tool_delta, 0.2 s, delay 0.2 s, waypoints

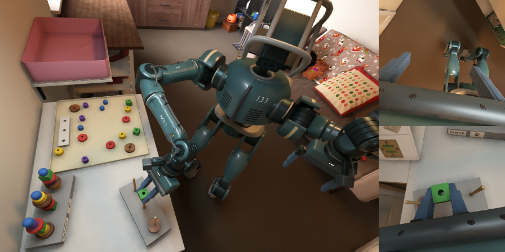R -41 609 209, -52 77 -37, -59 0 81, 27. L 438 458 245, 0 100 0, -81 0 58, 110. Base. Camera 778, 13 76 64, 98 -17 0

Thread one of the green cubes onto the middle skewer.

R474500531499500501473 L500500501 B500500500
